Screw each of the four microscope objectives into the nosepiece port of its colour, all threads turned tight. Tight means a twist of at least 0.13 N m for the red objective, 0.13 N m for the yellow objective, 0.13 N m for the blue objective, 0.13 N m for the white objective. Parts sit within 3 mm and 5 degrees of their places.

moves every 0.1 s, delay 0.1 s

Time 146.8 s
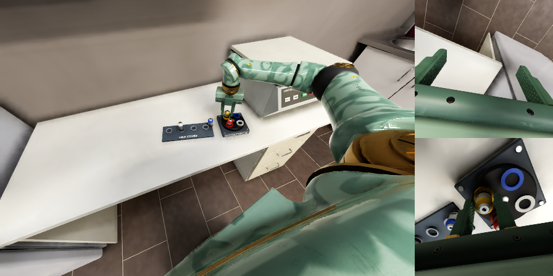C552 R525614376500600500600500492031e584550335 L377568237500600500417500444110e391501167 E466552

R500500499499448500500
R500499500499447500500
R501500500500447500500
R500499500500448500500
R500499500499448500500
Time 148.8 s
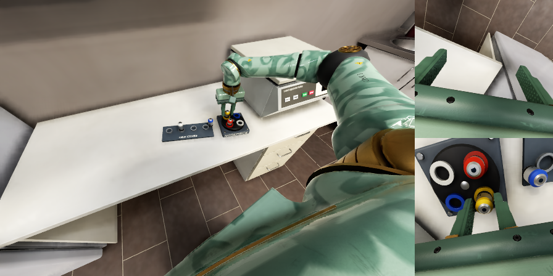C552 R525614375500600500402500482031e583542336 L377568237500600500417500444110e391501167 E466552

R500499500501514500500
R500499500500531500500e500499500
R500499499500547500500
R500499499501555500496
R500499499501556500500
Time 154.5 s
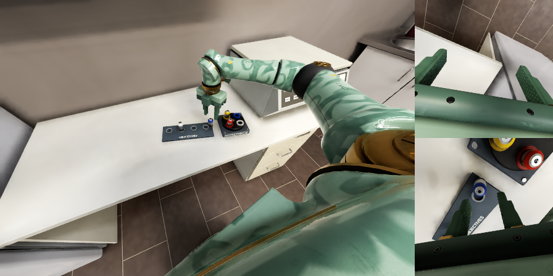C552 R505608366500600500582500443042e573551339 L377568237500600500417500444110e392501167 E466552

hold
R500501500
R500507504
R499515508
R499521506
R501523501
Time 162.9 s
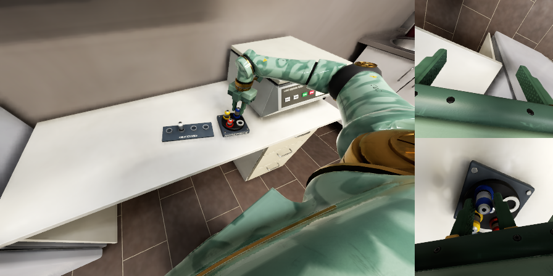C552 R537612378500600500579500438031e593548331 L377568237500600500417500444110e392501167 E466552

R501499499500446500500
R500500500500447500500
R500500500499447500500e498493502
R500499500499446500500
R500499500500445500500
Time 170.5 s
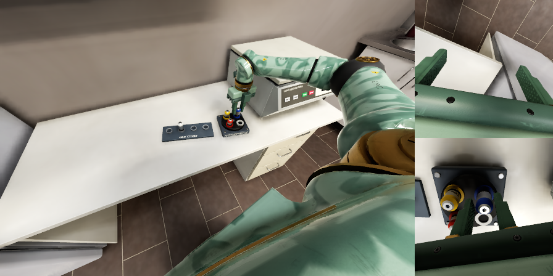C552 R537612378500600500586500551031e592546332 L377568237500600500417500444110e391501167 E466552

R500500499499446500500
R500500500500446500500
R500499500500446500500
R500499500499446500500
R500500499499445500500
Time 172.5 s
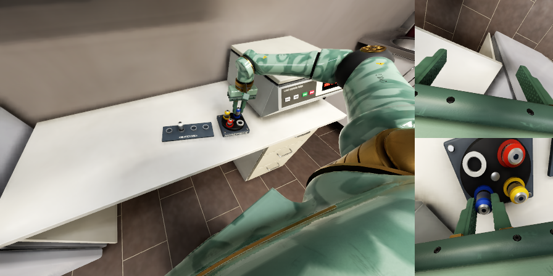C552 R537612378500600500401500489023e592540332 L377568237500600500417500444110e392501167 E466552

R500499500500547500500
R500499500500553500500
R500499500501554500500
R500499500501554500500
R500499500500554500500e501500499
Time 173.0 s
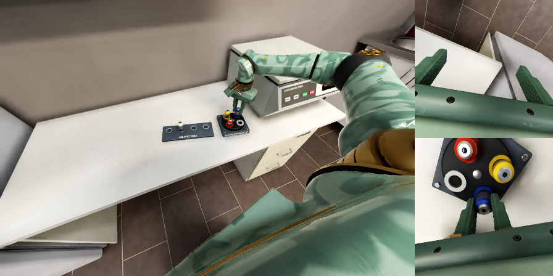C552 R537612378500600500428500569023e592542332 L377568237500600500417500444110e392501167 E466552

R500499500501554500500
R500499500501554500500
R500499500501555500500
R500499500501555500500
R500499499501554500500
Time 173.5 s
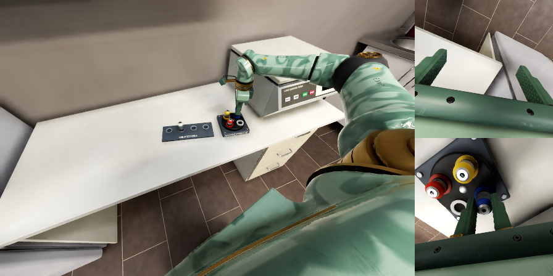C552 R537612378500600500519500598023e592544332 L377568237500600500417500444110e392501167 E466552

R500499499501555500500
R500499499501554500500
R500499499501554500500
R500499499501555500500
R500499499501555500500e500500500
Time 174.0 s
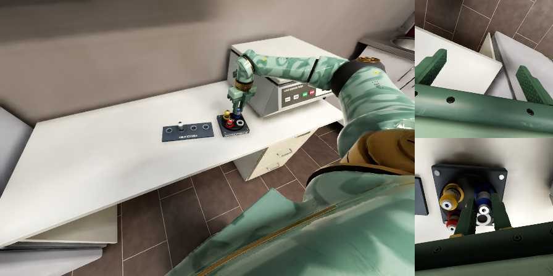C552 R537612378500600500593500536023e592546332 L377568237500600500417500444110e392501167 E466552

R500499499501554500500
R500499499500554500500
R500499499500554500500
R500499499500555500500
R500499499500555500500
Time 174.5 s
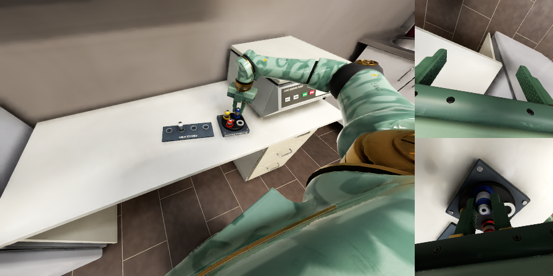C552 R537612378500600500581500441023e593547331 L377568237500600500417500444110e392501167 E466552

R500499499501554500500
R500499499501554500500
R500499499500554500500
R500499499500554500500
R500499499501554500500
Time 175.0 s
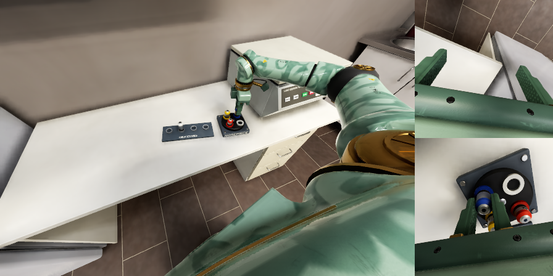C552 R537612378500600500494500400023e593550331 L377568237500600500417500444110e392501167 E466552

R500499499501555500500
R500499500501551500500e500501500
R500499500501532500500
hold
hold
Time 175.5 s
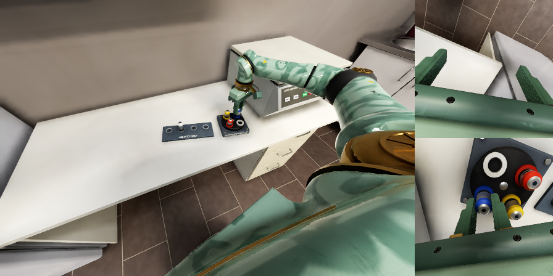C552 R537612378500600500425500434023e592551331 L377568237500600500417500444110e392501167 E466552

R500499500500500500500
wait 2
R500499500500492500510
R500499500500482500508
R500499500500467500500
R500500499500453500500
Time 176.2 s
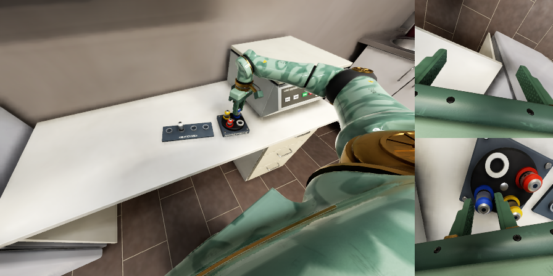C552 R537612378500600500433500426032e592551331 L377568237500600500417500444110e392501167 E466552

R500500499500447500500
R500499500500446500500
R501499500499446500500
R501500499499446500500
R500500499500446500500
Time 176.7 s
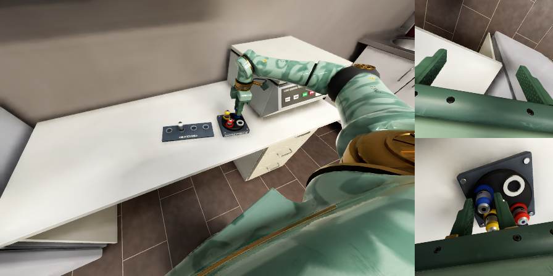C552 R537612378500600500520500402031e593549331 L377568237500600500417500444110e392501167 E466552

R500499500500446500500
R500499500500446500500
R500500500500446500500
R500500500500445500500
R500499499500445500500
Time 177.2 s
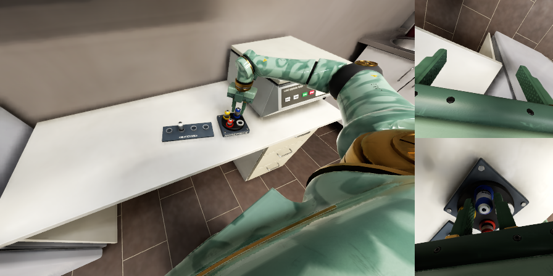C552 R537612378500600500593500464031e593547332 L377568237500600500417500444110e392501167 E466552

R500499499500446500500e500493501
R501499500499446500500
R500499500499446500500
R500500499500446500500
R500500500500446500500
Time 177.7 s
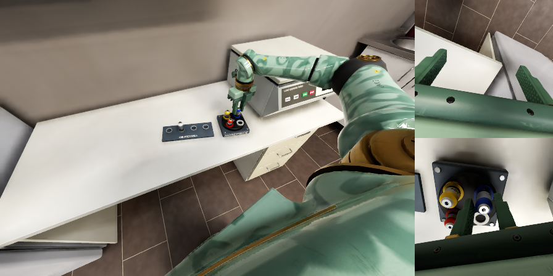C552 R537612378500600500580500560031e592545332 L377568237500600500417500444110e392501167 E466552

R500499500500446500500
R500499499499446500500
R501499500499445500500
R501500500500446500500
R500500500500446500500
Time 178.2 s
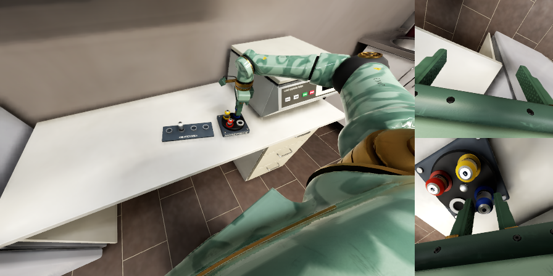C552 R537612378500600500493500600031e592543332 L377568237500600500417500444110e392501167 E466552

R500499499500446500500
R500499499499445500500
R500500500499445500500e498493501
R500500500500447500500
R500499500500446500500
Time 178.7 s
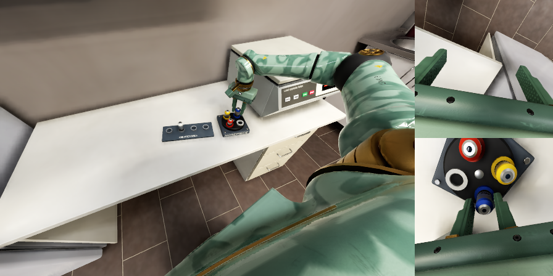C552 R537612378500600500412500547031e592542332 L377568237500600500417500444110e392501167 E466552

R501499499499449499500
R501499500500468500500
R500499500500488500500
hold
hold
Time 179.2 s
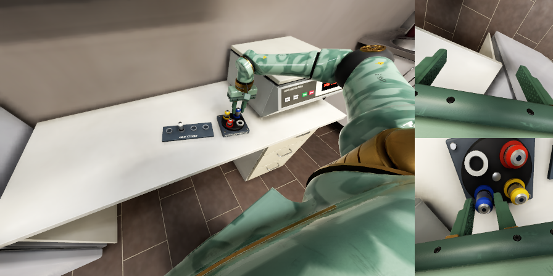C552 R537612378500600500402500480031e592540333 L377568237500600500417500444110e391501167 E466552

R501500500500508500489
R501500500500518500500
R500500499500534500500
R500500499501547500500
R500500499501553500500
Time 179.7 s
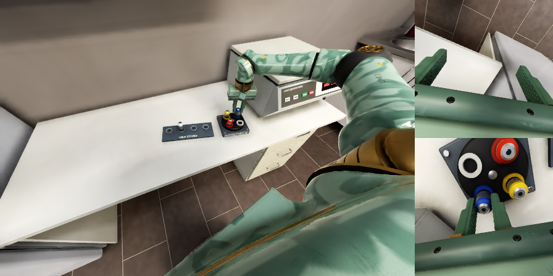C552 R537612378500600500400500507023e591541333 L377568237500600500417500444110e391501167 E466552

R500500499501554500500
R500500499500554500500
R500500499500554500500
R500500499501554500500
R500500499501555500500
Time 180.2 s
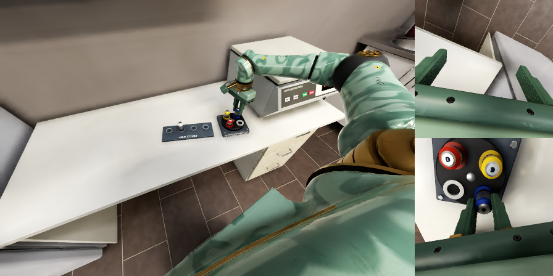C552 R537612378500600500451500587023e592543332 L377568237500600500417500444110e391501167 E466552

R500500499501554500500e500500500
R500500500501554500500
R500500500501554500500
R500500500501554500500
R500500500501554500500
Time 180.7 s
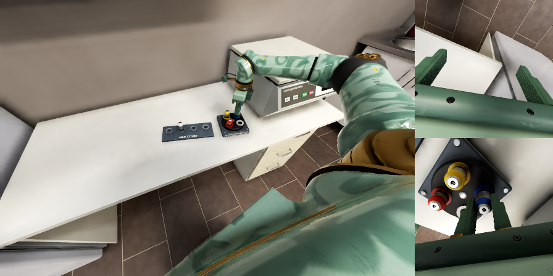C552 R537613378500600500548500588023e592544332 L377568237500600500417500444110e391501167 E466552

R500500500501553500500
R500500500501554500500
R500500500501554500500
R500500500501554500500
R500500500501555499500
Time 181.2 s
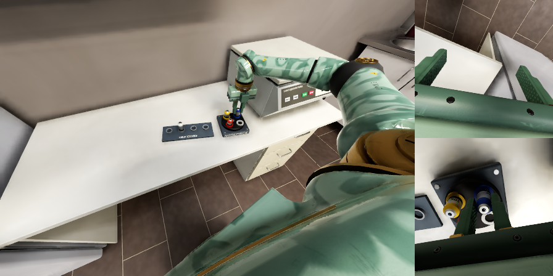C552 R537613378499600499600501507023e592547332 L377568237500600500417500444110e391501167 E466552

R500500500501555499500
R500500499501554500500
R500500499501554500500e500501500
R500500499500554500500
R500500499500554500500
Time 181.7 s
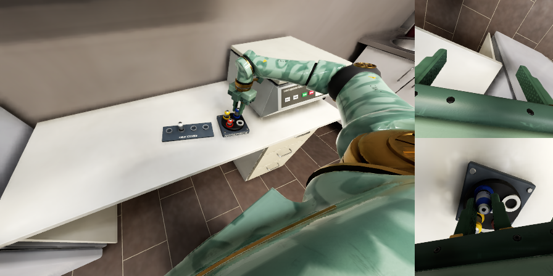C552 R537613378500600500559500419023e593549331 L377568237500600500417500444110e391501167 E466552

R500500499500554500500
R500500499501554500500
R500500499501554500500
R500500499500554500500
R500500499500550500500
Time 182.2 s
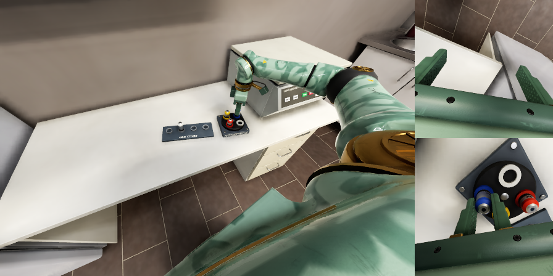C552 R537613378500600500464500407023e592551331 L377568237500600500417500444110e391501167 E466552

R500500499500532500500
hold
hold
hold
R500500499500492500510
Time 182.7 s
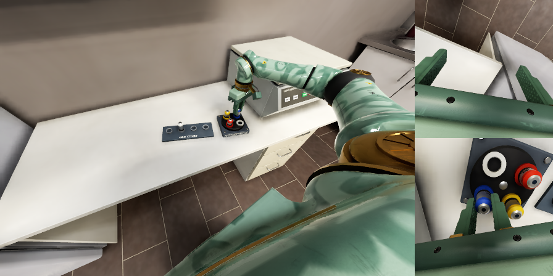C552 R537613378500600500424500435023e592552331 L377568237500600500417500444110e391501167 E466552

R500500499500482500508
R500499500500467500500
R500499500500454500500
R501499500500447500500
R501499500500446500500
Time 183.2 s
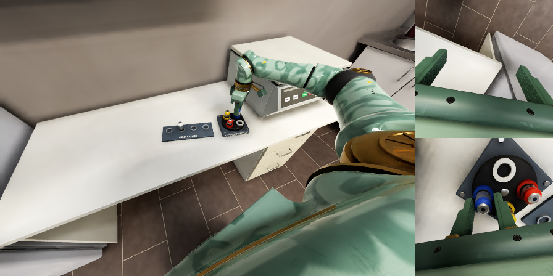C552 R537613378500600500460500408031e592551331 L377568237500600500417500444110e391501167 E466552

R500499500500446500500e500492502
R500500500499447500500
R500499500499447500500
R500499499500447500500
R501500499500446500500
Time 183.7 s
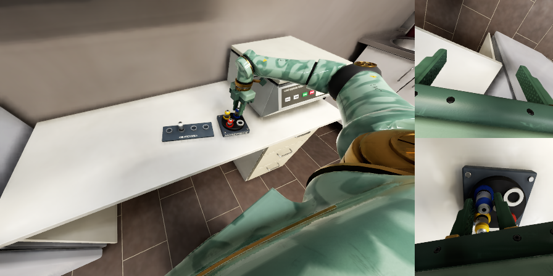C552 R537612378500600500555500417031e593548331 L377568237500600500417500444110e392501167 E466552

R500500500500446500500
R500500500500447500500
R500499500500446500500
R501499499499446500500
R500499500499447500500
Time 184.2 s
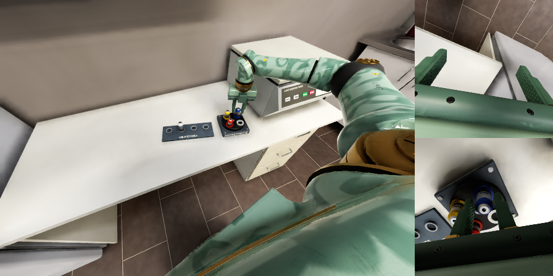C552 R537612378500600500600500502031e593546332 L377568237500600500417500444110e392501167 E466552

R500500500500446500500
R500500500500447500500
R500499499500447500500
R500499499500447500500e499493501
R501500500499446500500
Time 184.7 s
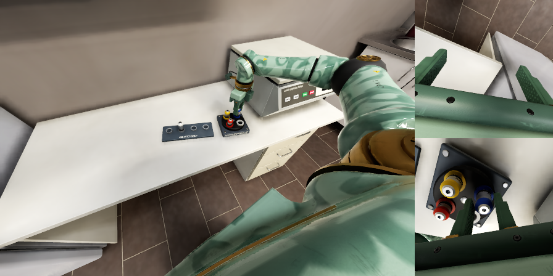C552 R537612378500600500554500584031e592545332 L377568237500600500417500444110e392501167 E466552

R500499500499446500500
R500500500500447500500
R500499500500446500500
R501499499499446500500
R501499499499446500500
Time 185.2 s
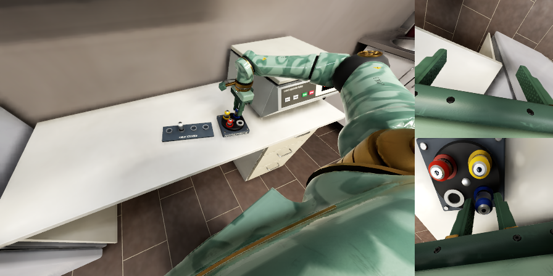C552 R537613378500600501459499591031e592543332 L377568237500600500417500444110e391501167 E466552

R500500500500447500500
R500499500500447500500
R500500499500446500500
R500500500499450500500
R500499500499468499500
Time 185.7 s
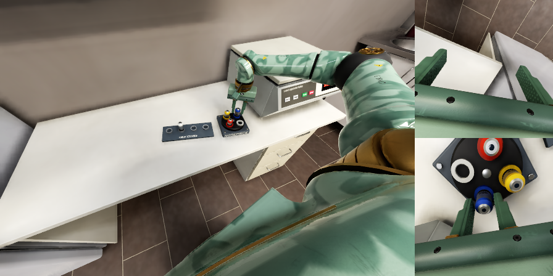C552 R537613378499600500401499516031e592541332 L377568237500600500417500444110e392501167 E466552

R500499500
hold
hold
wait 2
R501500499
hold
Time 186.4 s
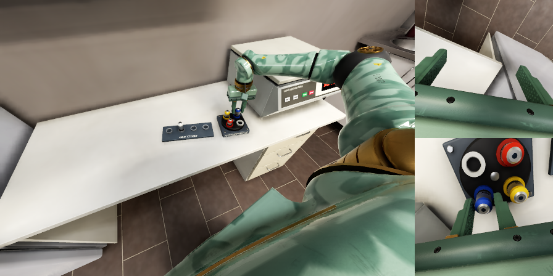C552 R537613378500600500401500488031e591541333 L377568237500600500417500444110e392501167 E466552

hold
hold
R500500500500506501488
R500500500501514501500
R501499500501531500500
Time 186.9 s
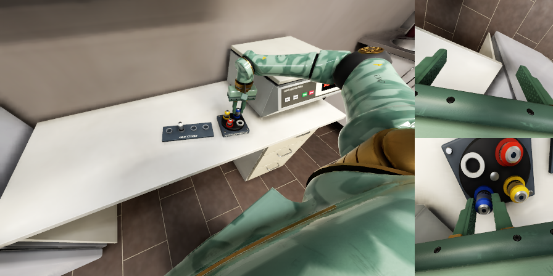C552 R537613378500600500400500494023e592541333 L377568237500600500417500444110e392501167 E466552

R501499500500546500500
R501499500500554500500e500500500
R501499500501556500496
R501499500501555500500
R501499499501555500500
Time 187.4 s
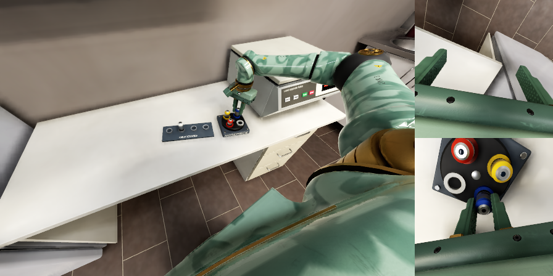C552 R537613378499600500432500573023e592542332 L377568237500600500417500444110e392501167 E466552

R501499499501555500500
R501499499501556500500
R501499499500555500500
R501499499501555500500
R501499499501555499500
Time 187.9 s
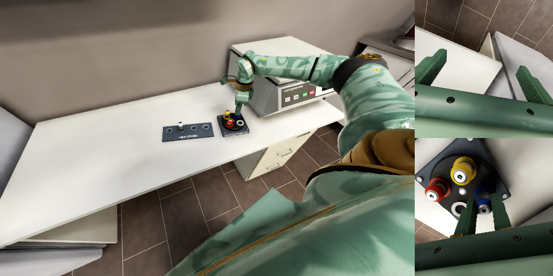C552 R537613378499600500526500597023e592544332 L377568237500600500417500444110e392501167 E466552

R501499499500555500500
R501499499500556500500e500500500
R501499499500555499500
R501499499501555499500
R501499499501555500500
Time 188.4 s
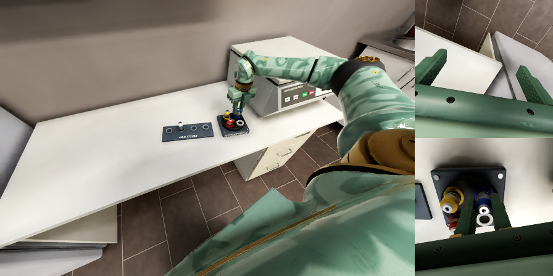C552 R537613378499600500596501529023e592545332 L377568237500600500417500444110e392501167 E466552

R501499499500556500500
R501499499500556500500
R500499499500555500500
R500499499500555500500
R500499499501555500500
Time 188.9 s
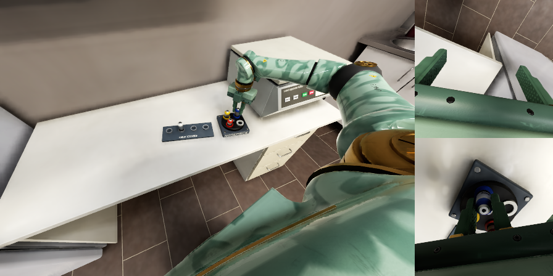C552 R537613378499600500574500433023e593548331 L377568237500600500417500444110e391501167 E466552

R500499499501555500500
R500499499500555500500
R500499499500554500500
R500499499501547500500e500501500
R500499499500536500500
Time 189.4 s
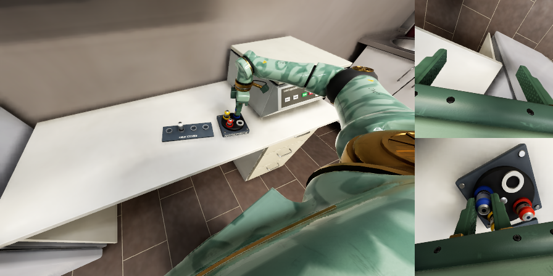C552 R537613378500600500484500401023e592551331 L377568237500600500417500444110e391501167 E466552

R500499499500524500500
R500499499500514500500
R500499499500507500505
hold
hold
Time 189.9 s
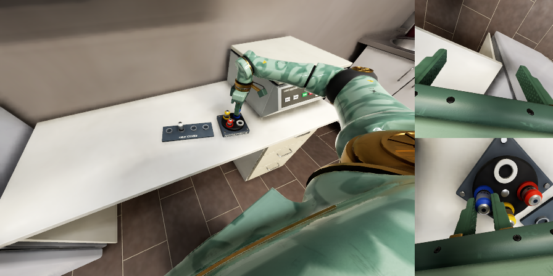C552 R537613378500600500454500411023e592551331 L377568237500600500417500444110e391501167 E466552

hold
hold
R501499499500501500519
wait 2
R500500500
hold
R500498500
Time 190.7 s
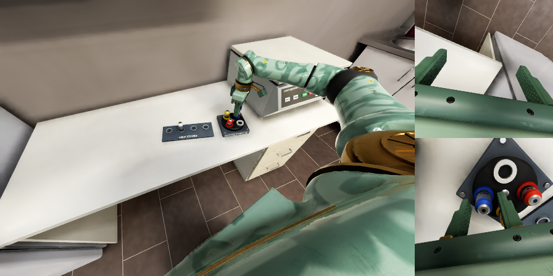C552 R537613378500600500453500412042e593551331 L377568237500600500417500444110e391501167 E466552

R500492499500496500500
R500484499500489500500
R499473499500484500500
R496461499500482500500
R485462496500482500500
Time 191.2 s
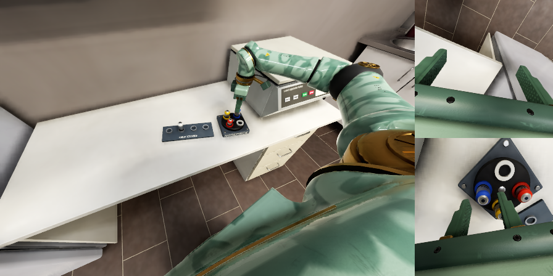C552 R537604378500600500470500405042e593548331 L377568237500600500417500444110e391501167 E466552

R470472492500483500500
R457484489500483500500
R451493488500483500500
R449498487500482500500
R449500486500482500500
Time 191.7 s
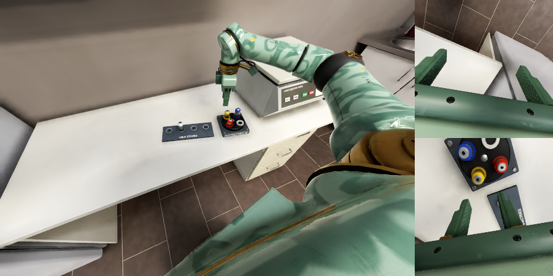C552 R517594373500600500502500400042e583545336 L377568237500600500417500444110e392501167 E466552

R449500487500483500500
R449501487500483500500
R449503486500483500500
R450506487500483500500
R451510487500482501500
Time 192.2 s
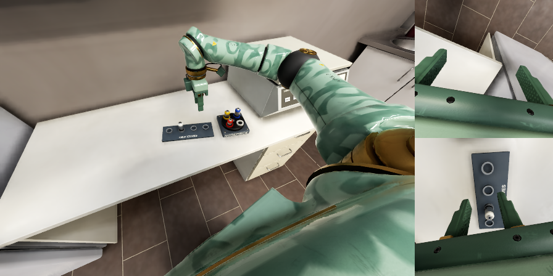C552 R490595365501600500533500406042e561545342 L377568237500600500417500444110e392501167 E466552

R454516488500482501500
R464521490500483500500
R477525493500483500500
R489521497501486501500
R497513499
